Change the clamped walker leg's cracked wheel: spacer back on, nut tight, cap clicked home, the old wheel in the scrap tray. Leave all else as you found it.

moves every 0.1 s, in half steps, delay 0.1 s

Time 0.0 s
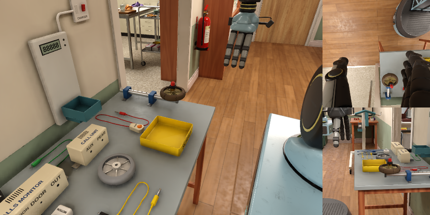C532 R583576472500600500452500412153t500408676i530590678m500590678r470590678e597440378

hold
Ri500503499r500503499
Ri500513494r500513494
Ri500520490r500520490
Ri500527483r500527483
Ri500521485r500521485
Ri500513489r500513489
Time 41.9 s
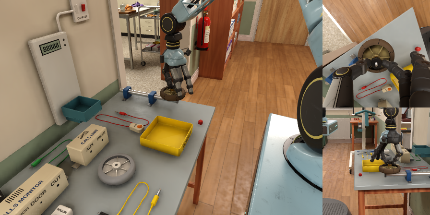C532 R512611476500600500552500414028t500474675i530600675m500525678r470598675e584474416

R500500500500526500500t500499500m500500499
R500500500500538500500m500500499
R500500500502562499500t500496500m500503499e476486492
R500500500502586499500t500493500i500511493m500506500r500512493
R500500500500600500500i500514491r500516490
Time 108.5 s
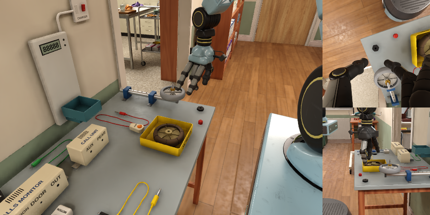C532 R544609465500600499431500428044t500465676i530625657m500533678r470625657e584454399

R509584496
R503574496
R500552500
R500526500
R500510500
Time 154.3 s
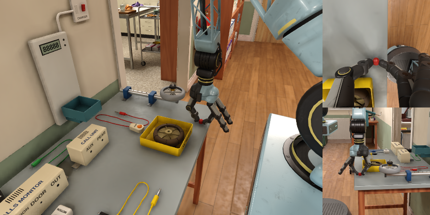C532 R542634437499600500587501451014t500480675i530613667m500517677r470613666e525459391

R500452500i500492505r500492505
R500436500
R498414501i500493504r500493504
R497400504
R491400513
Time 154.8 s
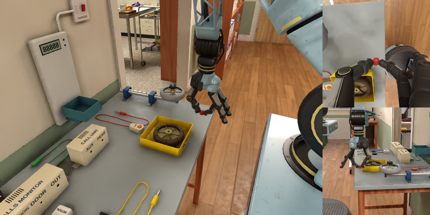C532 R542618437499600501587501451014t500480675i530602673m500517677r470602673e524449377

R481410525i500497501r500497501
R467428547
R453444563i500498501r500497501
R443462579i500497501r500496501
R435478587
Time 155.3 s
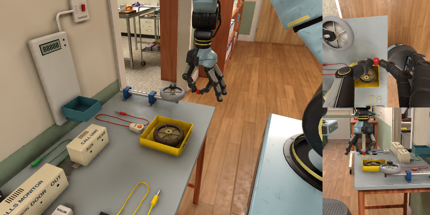C532 R534599447500600500587501451014t500480675i530598675m500517677r470597675e520446369

R433490590
R433498590500498500500
R438502583
R445506574
R456512557
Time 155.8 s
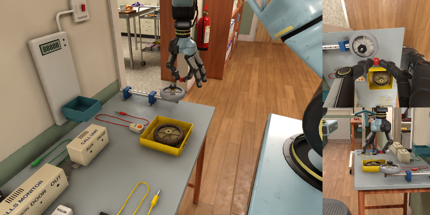C532 R518597469500600499588499452014t500480675i530595676m500517677r470594676e511459379

R469518542
R486524522
R495526509
R500520500
R499508498
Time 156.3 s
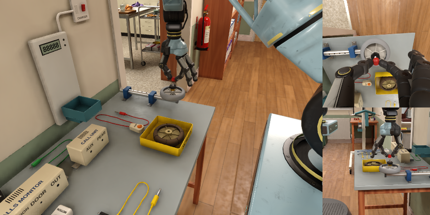C532 R513602476500600500588500452014t500480675i530595676m500517677r470594676e508465383

hold
hold
hold
R497504499
R496508500
R496510500
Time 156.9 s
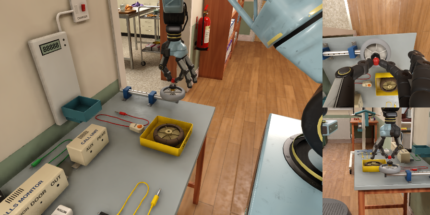C532 R512603476500600500588500452014t500480675i530595676m500517677r470594676e508465383

R497510499
R499512498
R500512500
R500510500
hold
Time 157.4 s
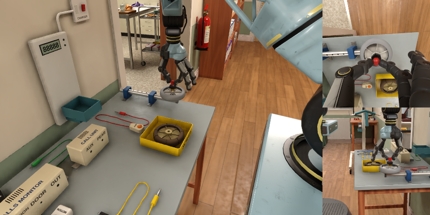C532 R512606476500600500588500452014t500480675i530595676m500517677r470594676e508466385

hold
hold
R500502500t500520491i500502499m500469484r500503499
R500504500t500529485m500457474
R500510500i500501500r500501500
R500516500t500529485i500499500m500456473r500499501
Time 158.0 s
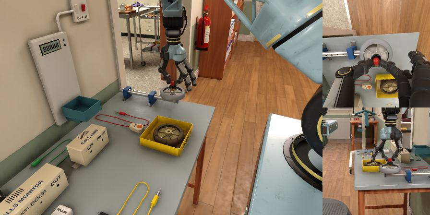C532 R512607476500600500588500452013t500481674i530596675m500517677r470597675e508467385

R500520500i500498501r500498501
R500524500t500528486
R500526500
R500530500
hold
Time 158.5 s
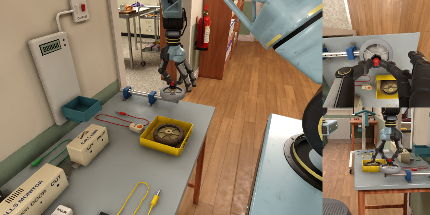C532 R512608476500600500588500452012t500481674i530595676m500517676r470595676e507467385

hold
R500516500
R500508500
R500502500
R500498500
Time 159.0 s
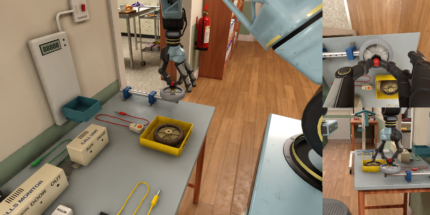C532 R512608476500600500588500452013t500481674i530595676m500517676r470595676e507467385

R500494500
R500492500
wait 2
Rt500516494m500476490
Rt500501500m500499500
Rt500499500m500500499
Rm500500499
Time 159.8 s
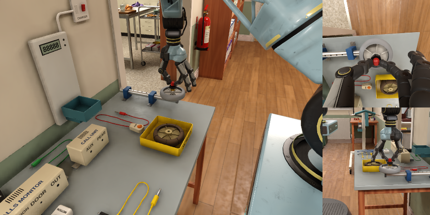C532 R512607476500600500588500452016t500479675i530595676m500518677r470595676e508467385

R500498500t500500499m500499499
Rt500499499m500500499
Rt500495500i500502499m500504500r500502499
Rt500490500i500515492m500510500r500515492
Rt500488501i500517491m500513501r500520489
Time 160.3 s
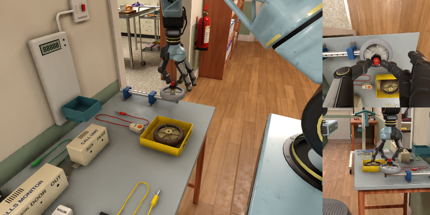C532 R512607476500600500588500452026t500474675i530599674m500523677r470599674e508467385

Ri500516490m500509501r500520488
Ri500516489r500515489
Ri500513490r500510492
R500494500
R500484500m500501500r500505496
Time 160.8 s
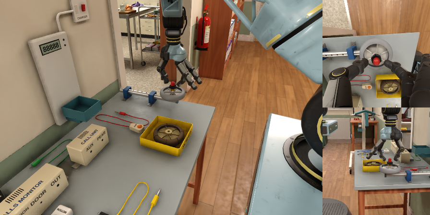C532 R512607476500600500588500452043t500466675i530623659m500532678r470622659e508466385

R500468500i500502498
R500454500
R500438500
R500424500r500502498
R500420500
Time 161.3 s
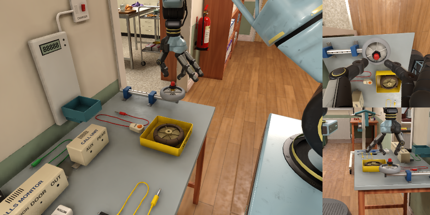C532 R512594476500600500588500452044t500466675i530625657m500533678r470623658e510460380

R500426500
R500438500
R499446498
R500462500
hold
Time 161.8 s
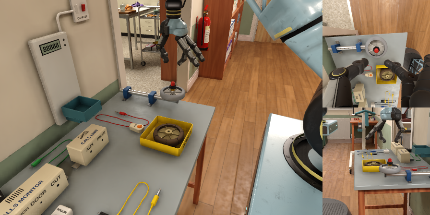C532 R512579476500600500588500452044t500466675i530625657m500533678r470623659e512454374

R501496502
hold
hold
hold
hold
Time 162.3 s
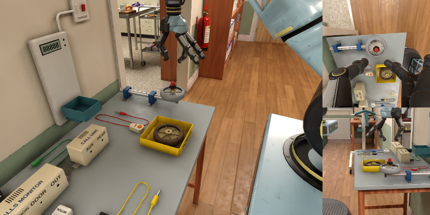C532 R512578476500600500588500452044t500466675i530625657m500533678r470623659e513454374

hold
hold
hold
hold
hold
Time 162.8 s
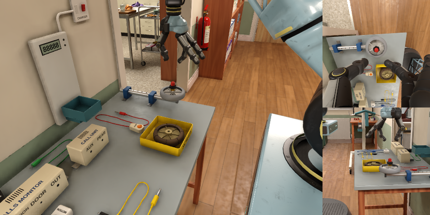C532 R512578476500600500588500452044t500466675i530625657m500533678r470623659e513454374

done
